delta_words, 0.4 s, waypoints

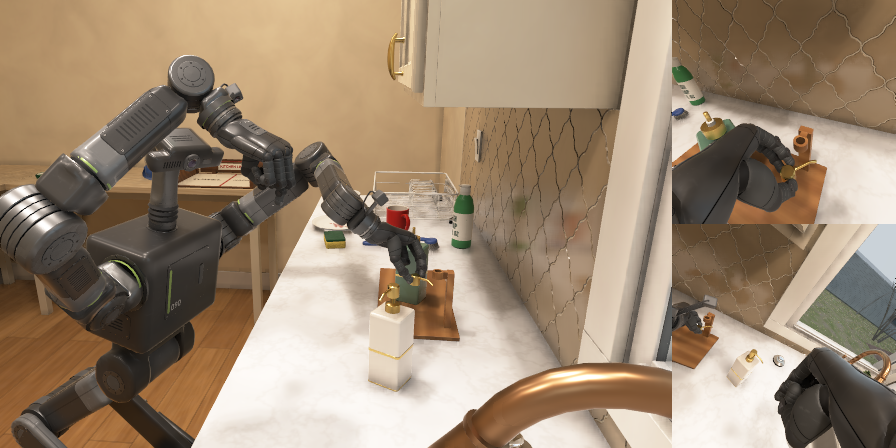R -97 196 793, 13 99 4, 95 -12 -28, 0, tips 21 44 81, 17 48 125, 6 43 74, -10 41 66, -22 39 60. L 172 420 1002, 34 85 -40, -79 4 -61, 14, tips 15 -31 124, 24 -60 125, 6 -61 125, -10 -42 56, -22 -42 51. Base. Camera 546, 0 29 96, 100 0 0

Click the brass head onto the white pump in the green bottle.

R right 114 down 43 away 117 tipaway 3 ccw 4 tipright 8t500500500i500500501m500500500r500500500l500500500 L right 3 up 90 away 20 tipaway 1 cw 24 tipleft 1 close 14t502483494i498508497m500509497r500500501l500500500 B500500500
